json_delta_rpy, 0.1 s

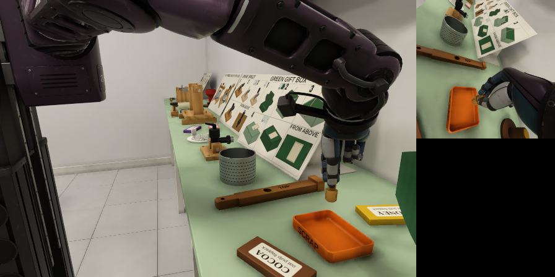R 476 -383 117, 1 -1 -100, 64 77 0, 4, tips 12 30 105, 19 45 105, 5 48 105, -8 35 49, -18 34 45. Base. Camera 170 -701 296, 28 92 -26, 95 -30 -4

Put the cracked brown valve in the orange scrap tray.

{"arm": {"position": {"x": -0.5, "y": -0.3, "z": -12.0}, "grip": 0.00}}
